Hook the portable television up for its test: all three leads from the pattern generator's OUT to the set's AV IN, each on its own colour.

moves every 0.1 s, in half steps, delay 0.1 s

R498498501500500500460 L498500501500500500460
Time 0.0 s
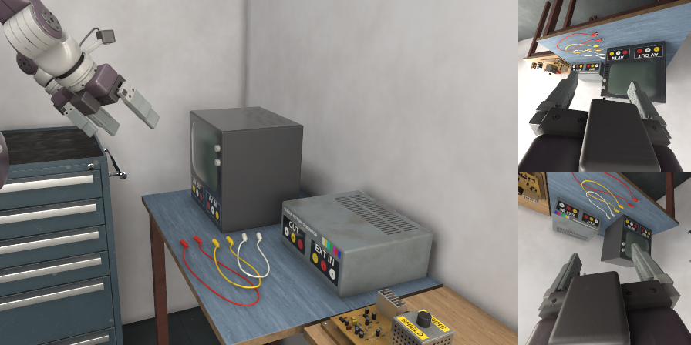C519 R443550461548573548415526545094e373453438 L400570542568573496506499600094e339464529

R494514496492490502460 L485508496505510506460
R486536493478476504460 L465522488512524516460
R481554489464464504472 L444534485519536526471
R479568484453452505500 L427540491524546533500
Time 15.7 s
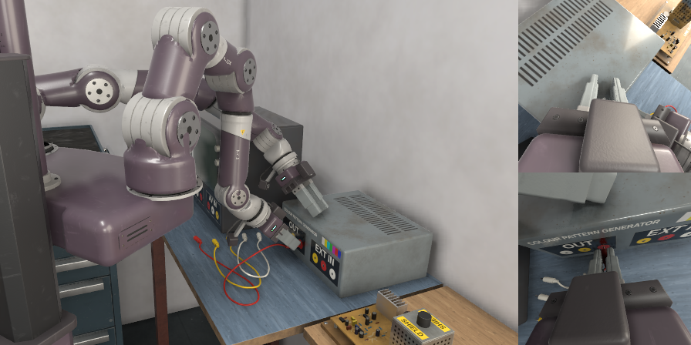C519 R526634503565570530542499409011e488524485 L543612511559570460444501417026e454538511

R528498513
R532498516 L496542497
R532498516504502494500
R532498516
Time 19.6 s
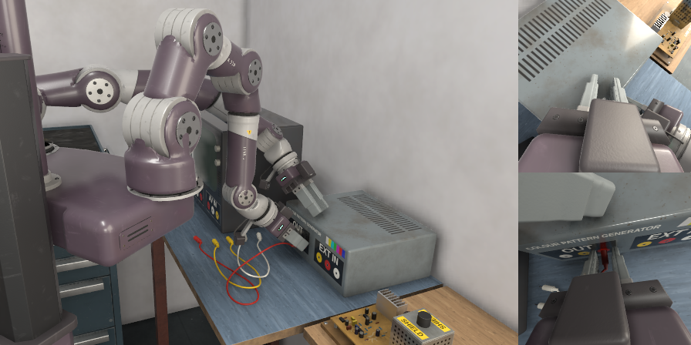C519 R530634505566569530541500409027e491525485 L543612511559570461444501417026e454538511

R496482500 L493516495
R484462494 L493490495503500510500
R470442483 L489464496502496508500
R465430468 L485440501504490503500
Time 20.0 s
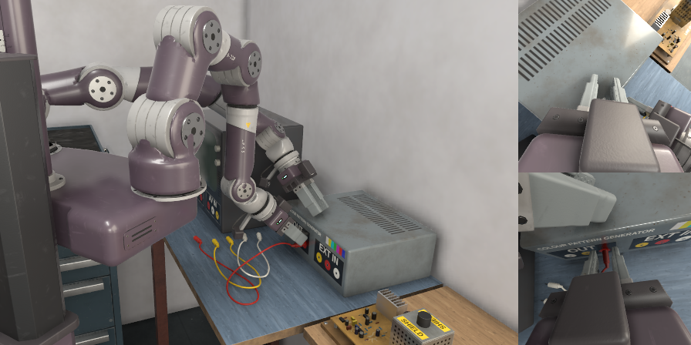C519 R529629504565570530542500409027e489520484 L543611511557573461445499417026e454536511

R486434443499500498500 L473458504504480503500
R516446422 L466488507501470502500
R537456411499500498500 L466506512500466500500
R548460415 L467510514500464500500
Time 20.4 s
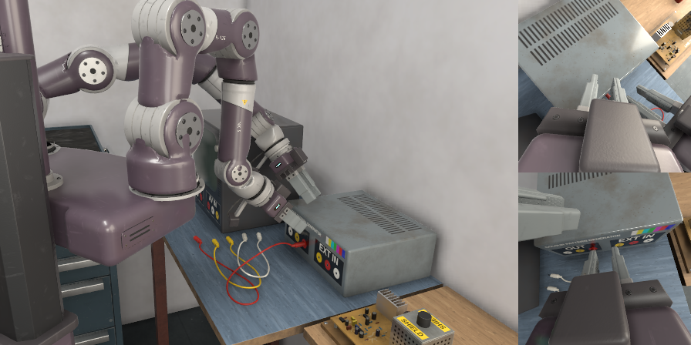C519 R528615491565569530542500409027e488507474 L537604513562573473460499408026e451520509

R565458442 L464510513501464502500
R581456470 L460510513501464502500
R587458492 L458510514500464500500
R587460505 L460510513500462500500
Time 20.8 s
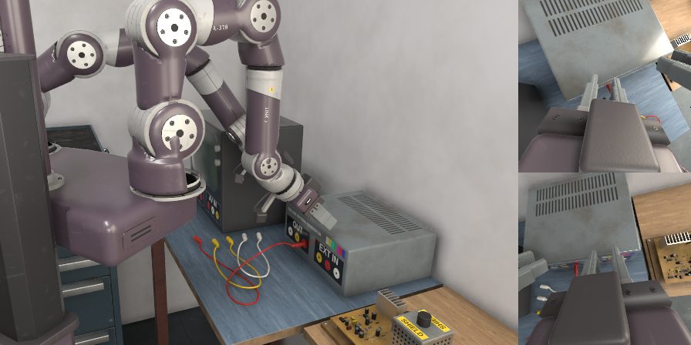C519 R544606481565569531542500409027e496498459 L530606516567574491487499401026e447513505

R570468507 L461510512500462500500
R548478504 L461510512500464500500
R523486502 L465508510500472500500
R504494500499500498500 L472506507500478500500
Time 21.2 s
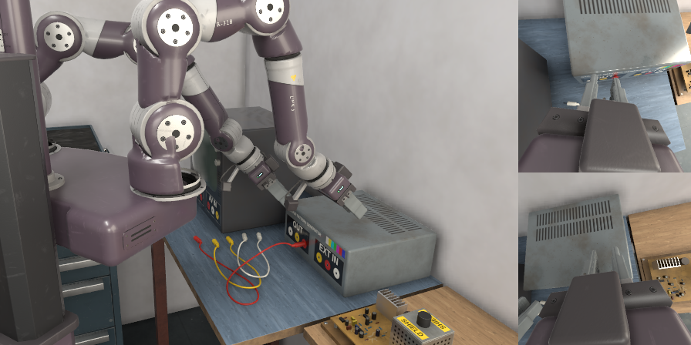C519 R558600483565569530542500409027e499494455 L522608519568573509514499401026e440514500

L477506507502480499500
Re500502500 L478506504500480500500e472522483
L470508503498476501500
L465510510500472500500
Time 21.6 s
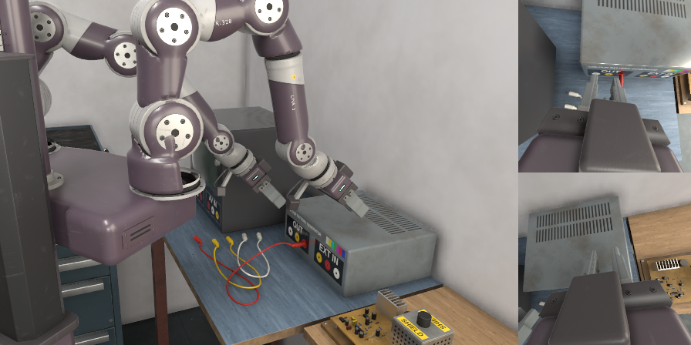C519 R558600483566569530542499409027e499494455 L517609520566573519530499405026e432519495

L461510516501466502500
L459510515501464502500
L455510513502462499500
L455510513502462499500
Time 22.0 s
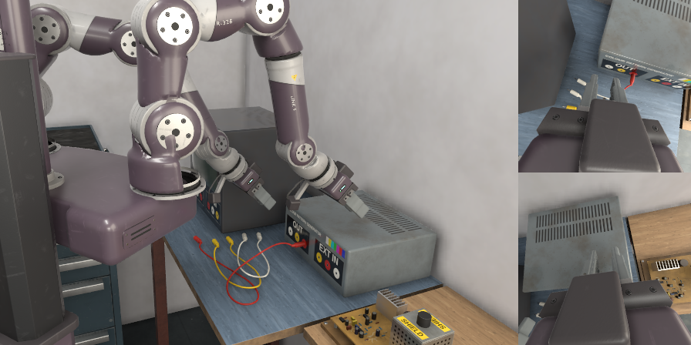C519 R558600483566569530542499409027e500494455 L509612523558573535553499415026e437513494

L455508513500462500500
L455510513500462500500
L457510512502464499500
L456510510503464501500
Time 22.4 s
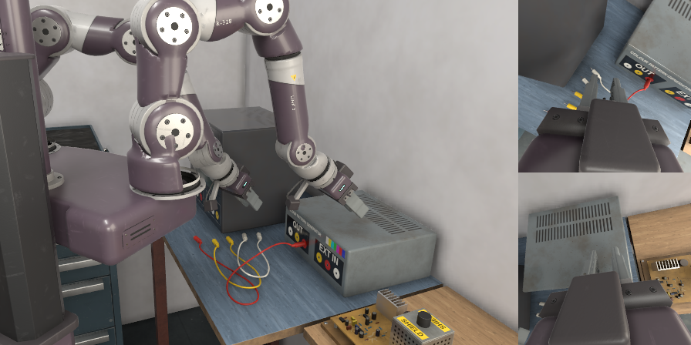C519 R558600483566569530542499409027e500494455 L500614525546573551575499434026e439512490

L456508510503462501500
L456508510502462499500
L455508508500464500500
L454508511500464500500
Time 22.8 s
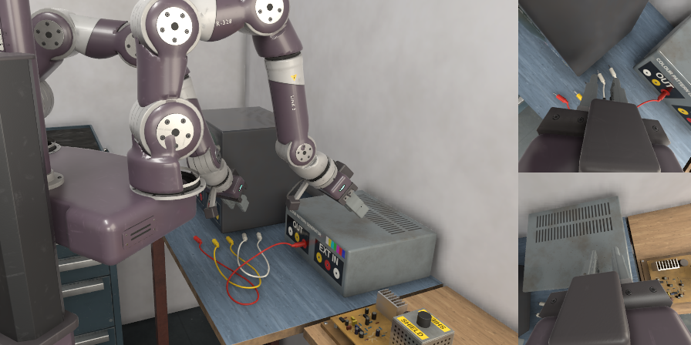C519 R558600483566569530542499409027e500495455 L490616527530572562590499457026e442513488

L454508511502462499500
L455508508502462499500
L454510506500464500500
L455508508500464500500
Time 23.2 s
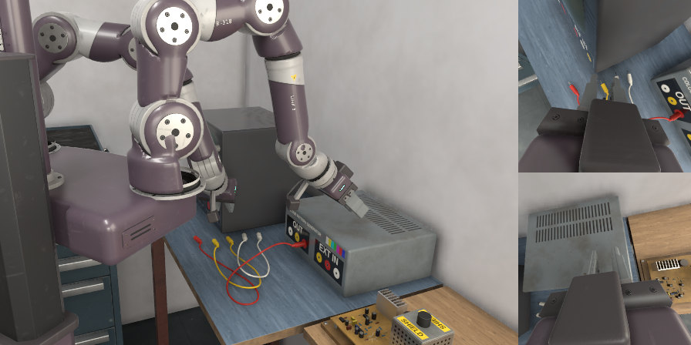C519 R558600483566569530542499409027e500495455 L481618530512572568599499484026e444515486

L455508508501464502500
L456508506503464501500
L461510501502464499500
Re501500502 L465512497500464500500e505520502
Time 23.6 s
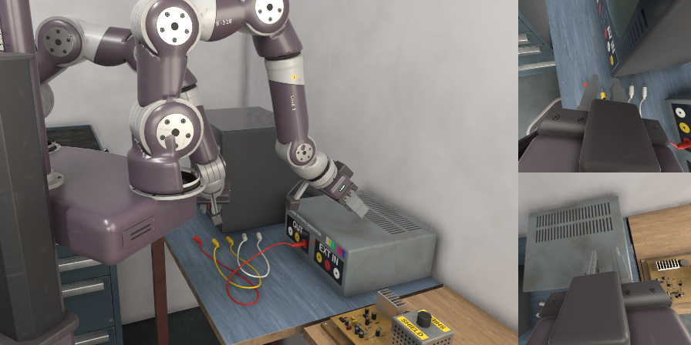C519 R558600483566569530542499409027e500495455 L470621531490572569599499516026e446518487

L470512492500464500500
L473514486500464500500
L480514481500464500500
L485516478501466502500
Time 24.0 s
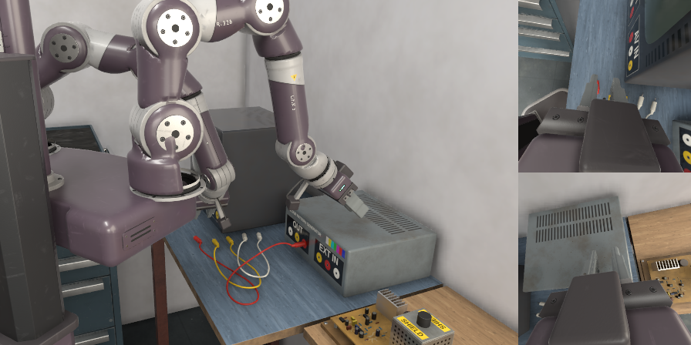C519 R558600483566569530542499409027e500494455 L465624528471572563590499543026e449523487

L491514477503472501500
L495510480502478499500
L497506488499488498500
hold
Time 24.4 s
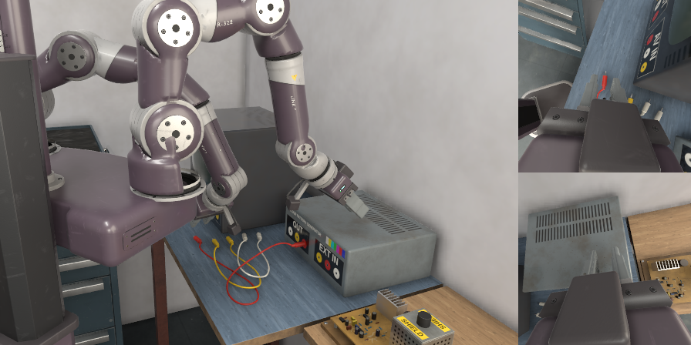C519 R558600483566569530542500409027e500494455 L464627524461571558582499557026e451527486

hold
L497498499500500500500
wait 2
R493496499
R491494500
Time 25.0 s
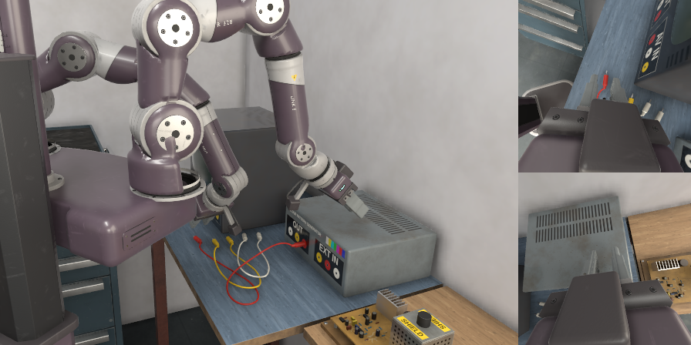C519 R558600483566569530542500409027e500494455 L464627524460571558582499557026e451527487

hold
hold
hold
L496520511501500502500
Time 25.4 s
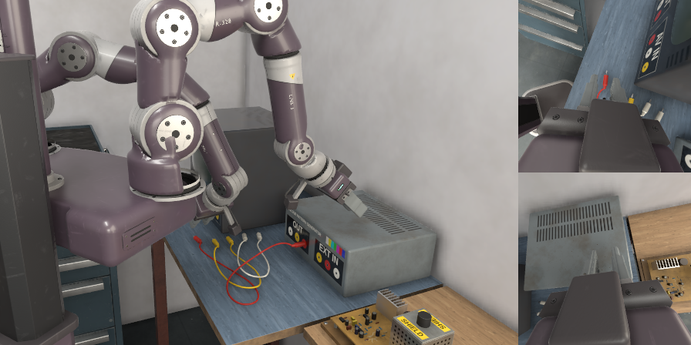C519 R558600483566569530542499409027e499494455 L464627524460571558582499557026e451527487

L494540520502498504500
R497498499 L493548523
L492546521503498501500
L494536512
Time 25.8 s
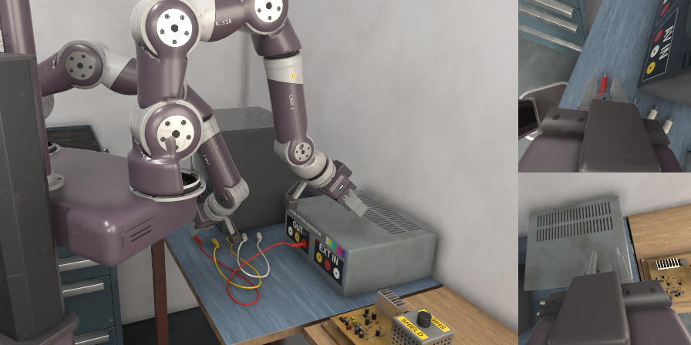C519 R558600483566569530542499409027e499494455 L463637529458570558581500559026e453538490

L497526504
L497518499
L497512499
L499506498
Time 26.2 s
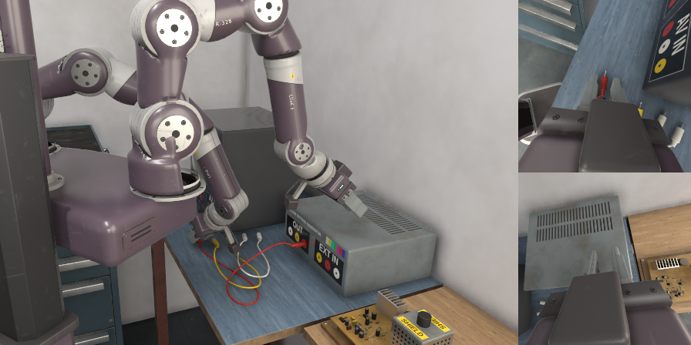C519 R558600483566569530542500409027e499494455 L463642529458569558581500559026e453542490

hold
hold
L497500499500502500474
hold
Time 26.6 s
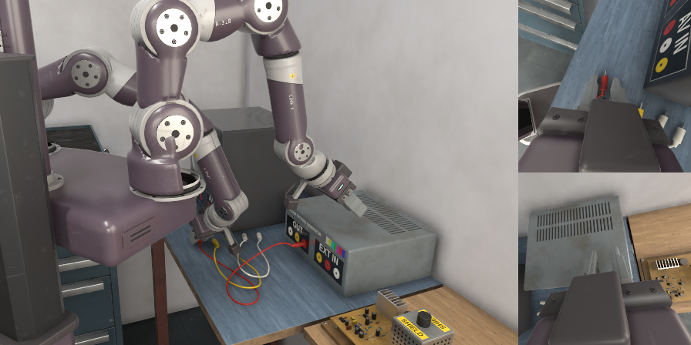C519 R558600483566569530542499409027e499494455 L463642529458569559581500559025e453543490

L497500499
hold
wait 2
R496486524500498500500 L496474500
R494474552499496503500 L496448500497504499500
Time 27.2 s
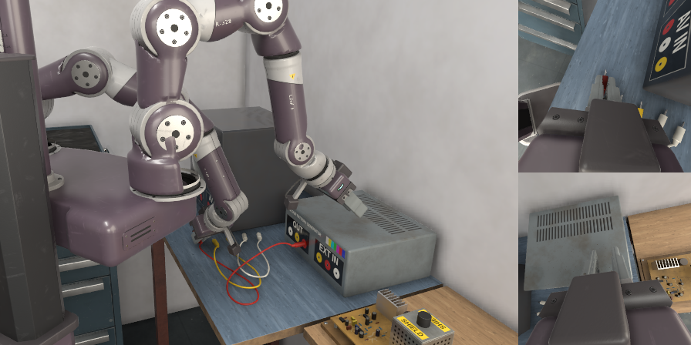C519 R558600483566569530542500409027e498493456 L463642529458569559581500558010e453541490

R490462571499494503500 L494440505497514499500
R490456585499492503500 L489444510500524500500
R490454591499492503500 L489454510501530502500
R491454593499490503500 L489464510501534502500
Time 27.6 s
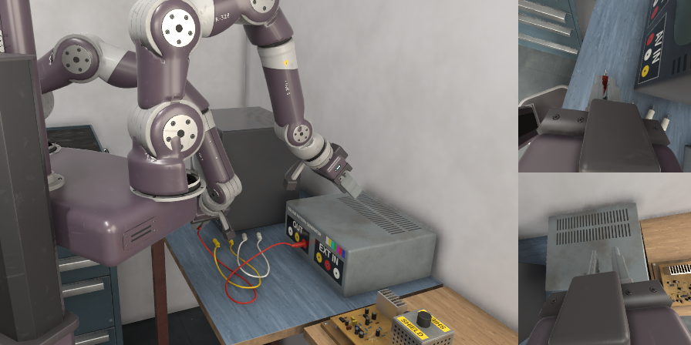C519 R556593497563571532546499411027e495490460 L462631530465570562587500549010e450529489

R491454593499490503500 L490470511500536500500
R491454593499490503500 L490470511500536500500
R490454591499492503500 L490472511500536500500
R491454593499492503500 L491474513500536500500
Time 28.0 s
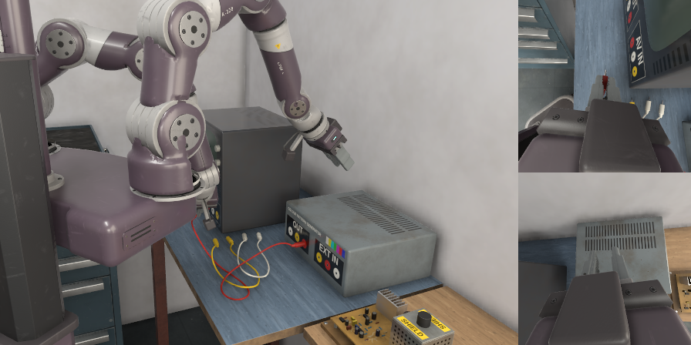C519 R555583518559572535552499415027e492485468 L460624533483570569597500523010e445519489

R491454593499490503500 L491478518502536499500
R491452593499490503500 L491482522502536499500
R487454593499492503500 L492488524500538500500
R483456595499492503500 L491494528500538500500
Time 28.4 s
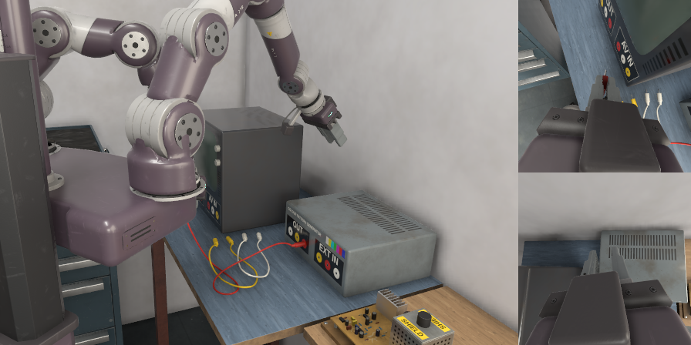C519 R554574539555575538557499418027e492482477 L459619537504570571600500495010e438513491

R477460595499490503500 L491496528500536500500
R467470593499490503500 L492494526500536500500
R460476592499490503500 L492494526500538500500e450496535
R457478591499492503500e486534544 L491494527500538500500e449498538
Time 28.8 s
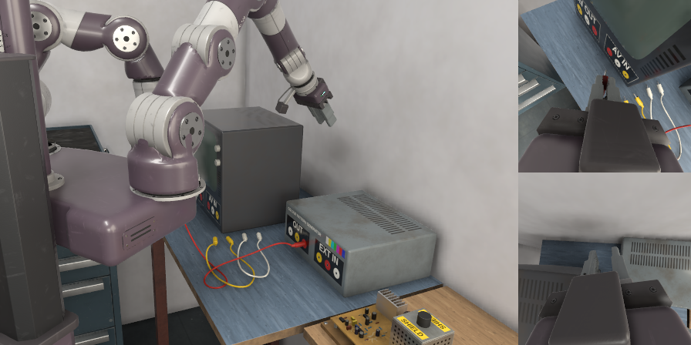C519 R548567561550577540563500422027e490486486 L457618543523570567594500467010e430510498

R456480590501492502500 L492494526499538498500
R456482590498490501500 L492496526499536498500
R459482586498492501500 L492494526500536500500
R465494575501494502500 L493496523500538500500
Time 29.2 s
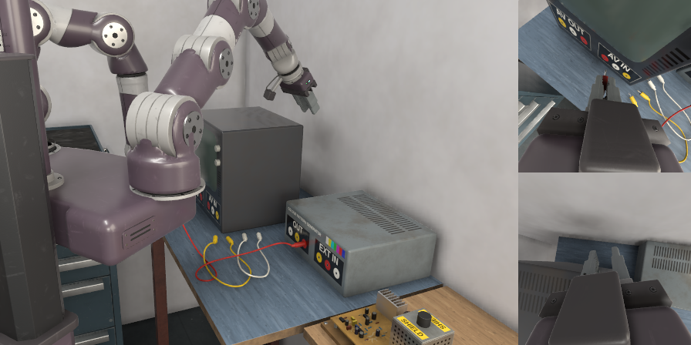C519 R539563581546578542568499427027e487495496 L455617550542570558581500442010e419509507

R477518549501494502500 L493494523501538497500
R489538523 L492494521500538500500
R497542508 L492494521500536500500
R500538500 L492494521500534500500
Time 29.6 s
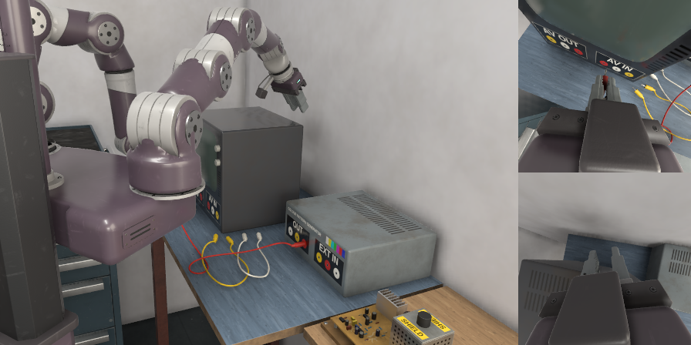C519 R533567593543579543571500429027e486506504 L454616555556570544561500421010e410509516

R500530496 L494496516500528500500
R500522496 L495496509500520500500
L496498502
R500500496
